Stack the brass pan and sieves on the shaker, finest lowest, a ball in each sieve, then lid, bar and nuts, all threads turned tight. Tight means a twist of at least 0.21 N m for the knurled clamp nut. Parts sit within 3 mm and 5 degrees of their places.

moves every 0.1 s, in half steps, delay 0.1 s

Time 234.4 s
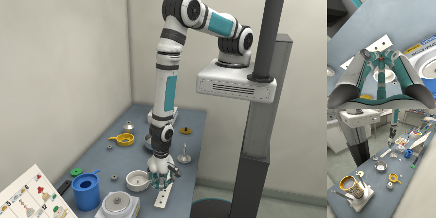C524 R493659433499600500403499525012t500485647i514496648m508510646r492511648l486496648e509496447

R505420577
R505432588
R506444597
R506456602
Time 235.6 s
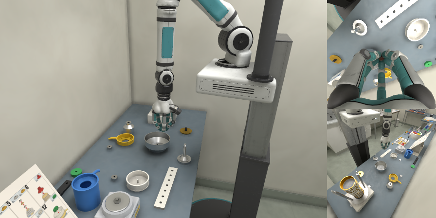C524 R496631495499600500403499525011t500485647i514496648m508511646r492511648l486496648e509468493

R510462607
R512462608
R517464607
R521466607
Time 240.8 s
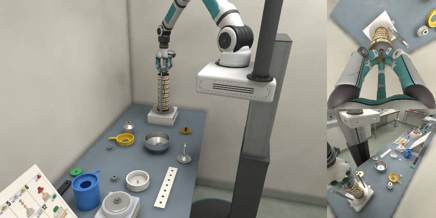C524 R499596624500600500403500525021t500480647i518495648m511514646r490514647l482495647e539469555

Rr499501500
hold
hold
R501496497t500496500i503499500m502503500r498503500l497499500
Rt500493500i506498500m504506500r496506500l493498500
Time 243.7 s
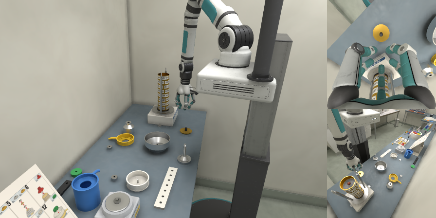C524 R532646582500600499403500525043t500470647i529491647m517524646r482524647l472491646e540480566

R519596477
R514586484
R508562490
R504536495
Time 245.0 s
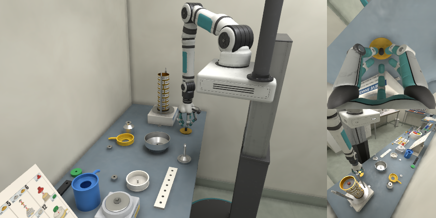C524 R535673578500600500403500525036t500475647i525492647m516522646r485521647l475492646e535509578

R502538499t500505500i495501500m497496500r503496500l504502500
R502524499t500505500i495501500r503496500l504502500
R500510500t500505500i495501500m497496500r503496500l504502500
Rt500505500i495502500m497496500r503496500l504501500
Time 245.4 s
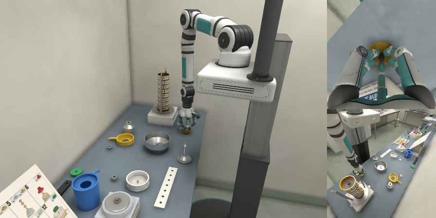C524 R535680578500600500403500525027t500480647i520493647m513518646r487518647l478493646e534515579

Rt500505500i495502500m497496500r503496500l505501500
R502498499500498500500t500505500i494502500m497496500r503495500l505501500
Rt500505500i494502500m497496500r503495500l505501500
Rt500505500i494502500m497496500r503495500l505502500
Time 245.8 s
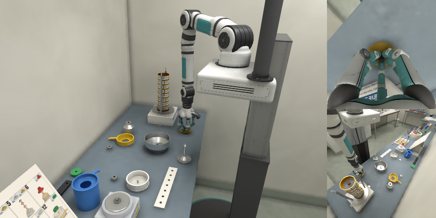C524 R535680578500600500403500524016t500485647i515495647m510514647r490513647l483494647e534515579

Rt500501500i498500499m497496500r501499499l505502500
Rt500500499m500499500l505502500
Rt500504498i495502497m498497498r504496497l502501498
Rt500508497i490504496m495494496r506492496l506502496
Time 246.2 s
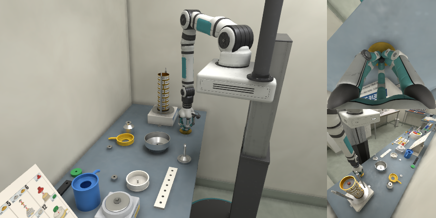C524 R535680578500600500403500525014t500486647i514495648m509512648r491513647l487495648e534515579

Rt500508497i489504495m495493495
Rt500506497i491503496m496494496
hold
R502486499
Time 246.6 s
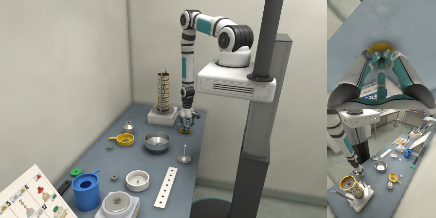C524 R535680578500600500403500525012t500487647i512496648m508512647r491512648l487496647e534515579

R502470499
R501444502m496493496
R500420504t500506497i491503495r506492495l507502496
R499400510t500507497i490503495m495492496r506491495
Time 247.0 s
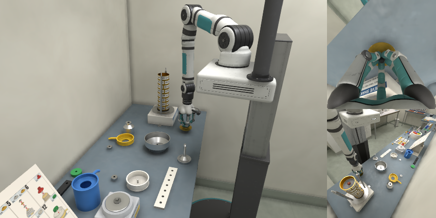C524 R535669579500600500403500525012t500487647i512496648m509512647r491512648l487496647e536504577

R499392514m495492495l508502495
R499388522
R499390529t500507496i490504494
R497394537l507503496
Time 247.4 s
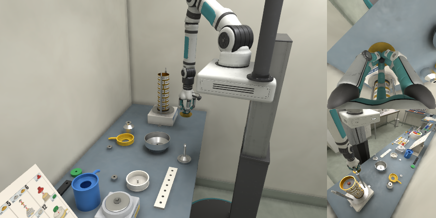C524 R534645583500600500403500525012t500487648i512496648m508512647r491512648l487495646e541482568

R498396543
R497398549
R496400554
R495402557
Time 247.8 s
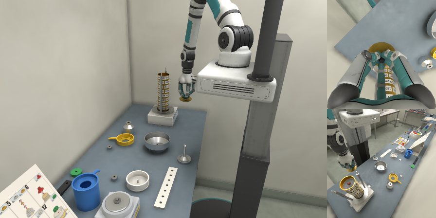C524 R534623594500600500403500524012t500488647i512496648m508512647r491512648l487496646e548467557

R495404560
R496408559
R494414558
R486422553
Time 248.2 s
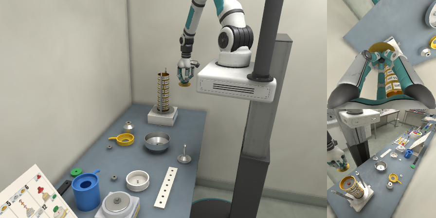C524 R533605605500600500403500525012t500488647i512496648m508512647r491512648l487496646e553460551

R474432549500502500500
R454450543
R434468538
R420484530i490503495r507491494
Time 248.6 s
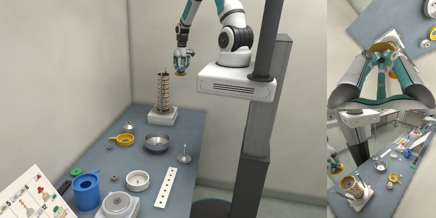C524 R525593616500600500403500525012t500488647i512496648m508512647r491512648l487496646e553458548

R413496526
R412500521
R420500519
R442500512
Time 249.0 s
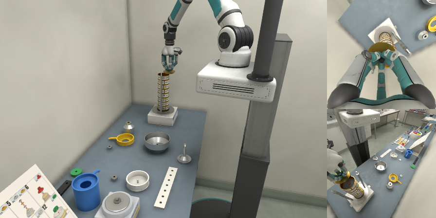C524 R506592622501600500403501525012t500487647i512496648m508512647r491512648l487496646e544464552

R465500508
R485498502
hold
hold
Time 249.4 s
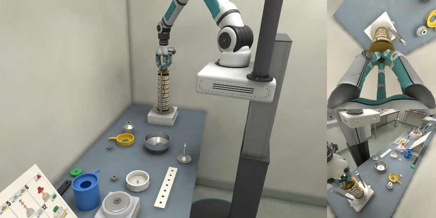C524 R499592623501600500403501525012t500487647i512496648m508512647r491512648l487496646e540467554

hold
hold
R503504498
R503510498
R503514498
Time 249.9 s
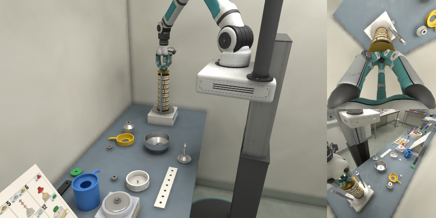C524 R499593623500600500403500525012t500487647i512496648m508512647r491512648l487496646e540468554

R503516498499500503500
R503514498
R502508499
R501502497
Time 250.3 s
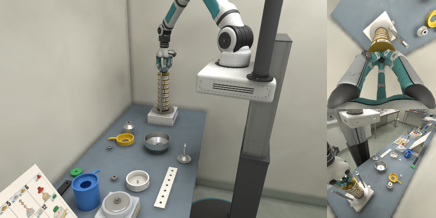C524 R499597623499600500403499525012t500487647i512496648m508512647r491512648l487496646e539469555

hold
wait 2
Rt500504498i495502497m497496497r504496497l503501498
Rt500501500i499500500m500499500r500499500l501500500
R502496499t500499500i501500500m500501500r500501500l499500500
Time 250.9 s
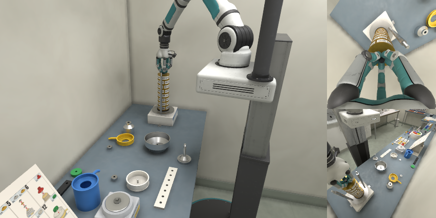C524 R499597623499600500403499525012t500487647i513496648m509512647r491512648l487496646e539469555

Rm500501500l499500500
R502488499t500499499i501500499m501501499r500501499
R501476497t500499499r499501499l499500499
R501460497t500494499i505498499m503503499r497504499l496498499
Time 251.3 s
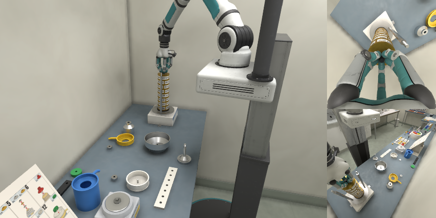C524 R499594624499600500403499525016t500486647i514496648m510514647r490513648l485495646e540468555

R502450496t500492500i508497499m505506500r496505499l492497500
R503456498501500497500t500490500i510496500m506508500r495507500l489496501
R502472499t500491500i510497500m506508500r495507500l489497501
R499486498m504505500
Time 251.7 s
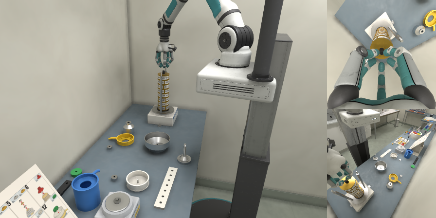C524 R499586623500600500403500525033t500476647i523492647m515520646r486520647l476492646e541465551

Rm502502500l497499500
hold
Rl501500500
Rt500499500l500500501
Rt500491503i513496504m505507503r495507503l489496504
Rt500472506i542486504m517523506r483523506l462488505
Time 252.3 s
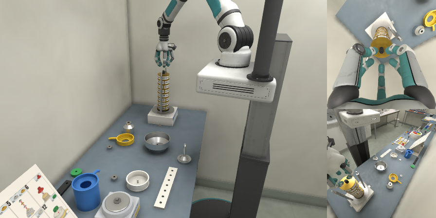C524 R499586623500600500403500525040t500472647i527491647m517523646r484523647l473491647e541465551

Rt500452503i565479495m529540503r472539503l439480497
Rt500452498i565479486m531543498r471540498l432478484
Rt500464494i550483479m522532494r477532494l452485483
Rt500481495
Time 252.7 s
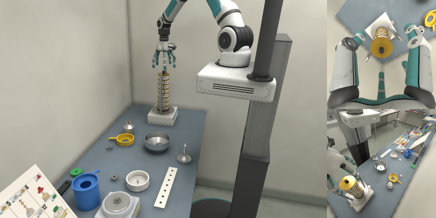C524 R499586623500600500403500525136t500423650i591471644m546562651r456560651l410471645e541465551

Rt500491498i515495488l487496491
Rm502502499l490497492
Rt500499500
B501502500
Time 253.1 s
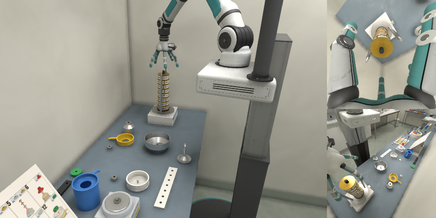C524 R499586623500600500403500525158t500410647i612464630m553573647r447573647l390465632e541465551

B503511500
B506524500
B510538499
B513549499
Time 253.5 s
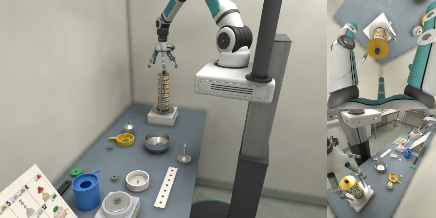C524 R495586619500600500403500525158t500410647i613463629m553573647r447573647l387464630e538465547

B515556499
B516558500
B516556499
B514550499
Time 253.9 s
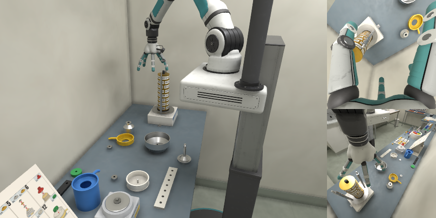C524 R479586598501600500403500526158t500410647i613463629m553573647r447573647l387464630e524465529

B511540499
B508528500
B504515500
R506500506
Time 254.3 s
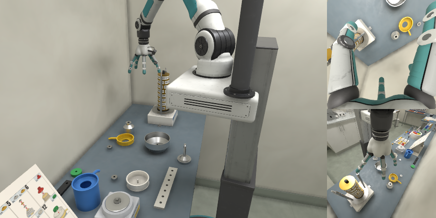C524 R469585585501600501403500526158t500410647i613463629m553573647r447573647l387464630e512465514

hold
hold
hold
hold
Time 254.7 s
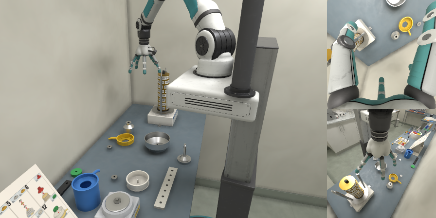C524 R470586586500600500403500526158t500410647i613463629m553573647r447573647l387464630e511465514

hold
hold
hold
R501498497
R496502490t500504500m498497500r502497500
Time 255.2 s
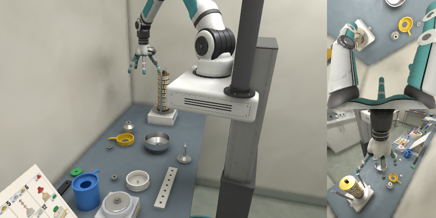C524 R469586586500600500403500526158t500410647i613463629m553573647r447573647l387464630e511465514

R491508478t500507500m496494500r504494500
R479516459t500510500m494492500r506492500
R467524440t500510500m494491500r506491500
R458530425t500509500m493491500r506492500
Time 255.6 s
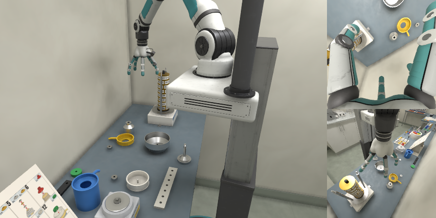C524 R467588582500600500403500526150t500417647i613463629m549567647r451567647l387464630e510464512

R453536416t500507500m493491500r506492500
R452536415t500505500m493491500r506492500
R452536415t500505500m493491500r506492500
R452536415t500506500m493491500r506492500
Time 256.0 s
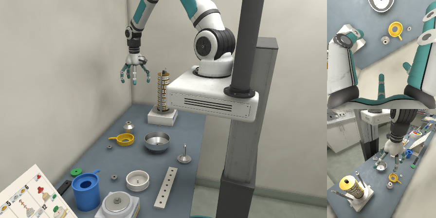C524 R456595565501600500403501526126t500427647i613463629m541556647r458557647l387464630e504464507

R452538415t500507500m493491500r506492500
R452538415t500508500m493491500r506491500
R452538415t500508500m493490500r506491500
R452536415t500509500m493490500r507491500
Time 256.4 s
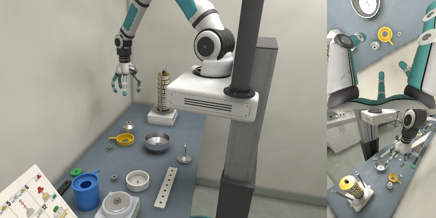C524 R445604546501600501403501526105t500435647i613463629m533546647r465548647l387464630e496465502

R452536415t500508500m493490500r507491500
R452536415t500508500m493490500r507490500
R452536415t500509499m497495499r507490499
R453538416t500510499m497495499r504495499
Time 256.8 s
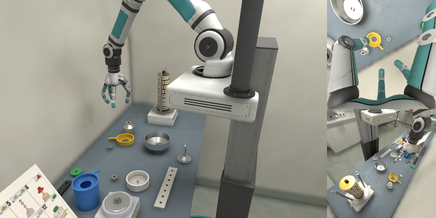C524 R434612528501600501403501526081t500445647i613463629m525535647r473538647l387464630e487469495

R453536416t500511500m498497500r504495500
R453536416t500511500r502497500
R453536416t500501500m499499500r501498500
R453538416t500504499i496501504m497496499r503495499l502500502
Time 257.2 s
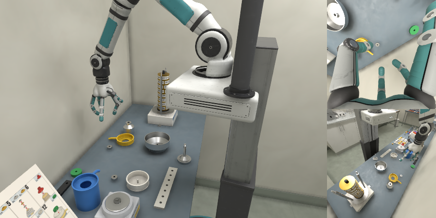C524 R423621509501600501403501526063t500457647i613463629m522530647r478531647l387464630e477474488

R451536417t500502500i500500501m500499500r500499500l500500499
R451536417t500505500m500501500
R451536417t500499500m501501500r499501500
R453536416t500503499i499500500m498498499r502498499l500500501
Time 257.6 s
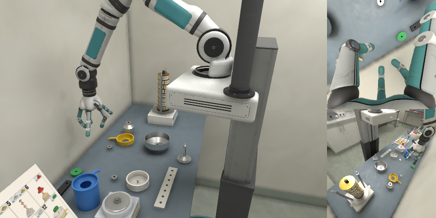C524 R412629491501600501403501526057t500461646i612464630m521529646r479529647l389464630e468482478

R453536416t500502500i502500498m500501500r500501500l500499500
R453536416l499500500
R454538418i502499498
R453540421i502499498
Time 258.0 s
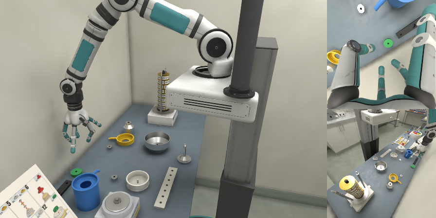C524 R400639470501600501403501526057t500463646i610465632m521530646r479529646l387463629e460496465

R454544423i504499496m501500500
R458550425i504499496
R461558430
R464568438
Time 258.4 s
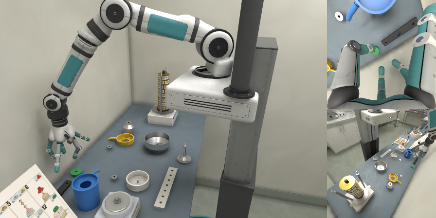C524 R389649453501600501403501526057t500463646i610464632m522530646r479530647l387464629e455511456

R470576448
R481578465
R491572482
R499552494
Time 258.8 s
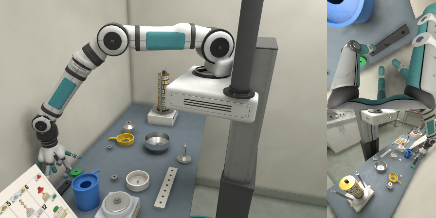C524 R384664444501600501403501526057t500463646i610464632m522530646r479530647l387464629e453527452

R502532499
R503512501
hold
hold
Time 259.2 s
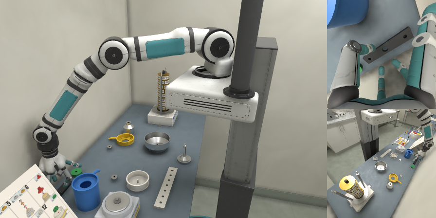C524 R383673443501600500403501526057t500463646i610464632m522530646r479530647l387464629e453536452

hold
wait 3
R502498503
hold
hold
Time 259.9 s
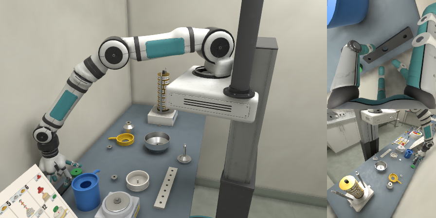C524 R383673443500600500403500526057t500463646i610464632m522530646r479530647l387464629e453536452

hold
R503506501t500503500i502499497m498498500r502497500
R501518502t500504500m497497500r503496500
R501534502t500504500
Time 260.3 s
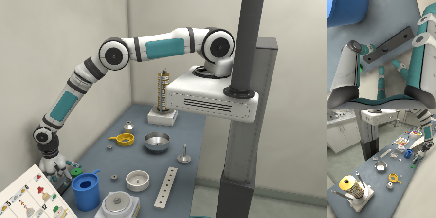C524 R383674443501600500403500526055t500465646i610464632m521529646r479529647l387464629e453537452

R498542501499498503500t500504500m498497500r503496500
R501538502t500504500m498496500r503496500
R501524502t500504500m498496500r503496500
R501510502t500504500m498497500r503496500
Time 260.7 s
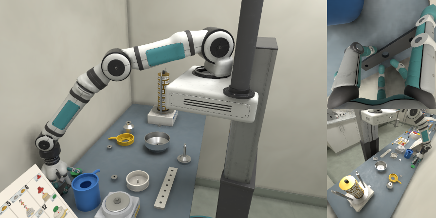C524 R382683443500600500403500525043t500470646i609465633m518525646r483523647l387464629e455548452

Rt500504500m497497500r503496500
Rt500504500m497497500r503496500
Rt500504500m497497500r503496500
Rt500500501m498496500r503496500
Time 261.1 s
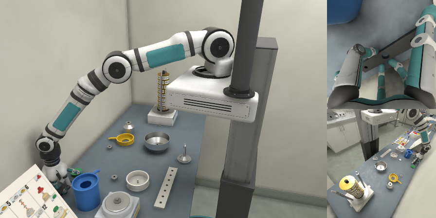C524 R382683444500600500403500525035t500474647i609465633m515521646r486520647l387464629e455549452

Rt500499500m498496500r500500499
Rm498496500r500500499
Rm497496500
Rt500508497i503499497m497497498r504494498l501500501
Rt500515494i501500499m495492495r508489495l504501504
R503498501t500520490i497501502m492488492r510486492l507502506
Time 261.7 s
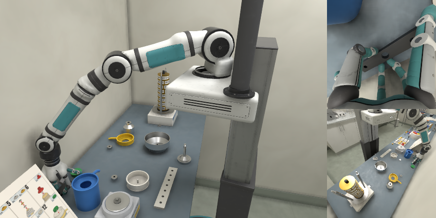C524 R382683443500600500403500525030t500475647i608465634m513518646r488518646l388464630e455549452

Rt500518491i495501504l507502506
R503496501i495501504l506502505
R503484501i497501502m493488493r507486493l506502505
R504470502l506502505
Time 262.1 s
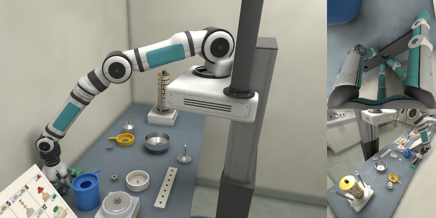C524 R382683443500600500403500525029t500475646i601467639m512518646r489518646l395466636e455547452

R506444506i499501501m494488493l506502504
R509422511i497501502l503501502
R516404518
R527400528i499500501r506486492l503501502
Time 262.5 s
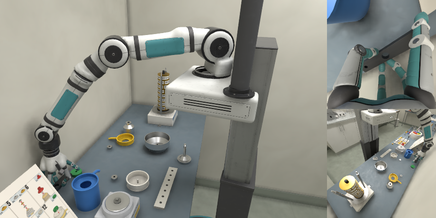C524 R383670445499600500403499525029t500475646i599468640m512518646r489518646l401468640e453535452

R537402541i499500500r506485492
R544412552
R554424563
R561436571i497501502m495488493
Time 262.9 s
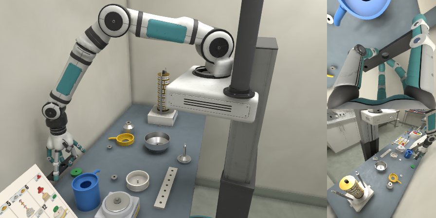C524 R391651454499600500403499525029t500475646i597468641m512518646r489517646l403469642e455510457

R565450575i495502503r506485492
R569460577
R571464580i498501501
R571466580i499500500m496488494
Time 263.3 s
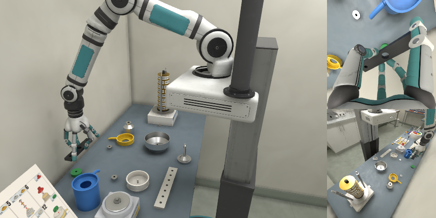C524 R405641470499600500403499525029t500475646i593470644m512518645r489517646l403469642e461494466

R570468581i499500500r505485492
R570468581
R570466581i497501501
R571466580
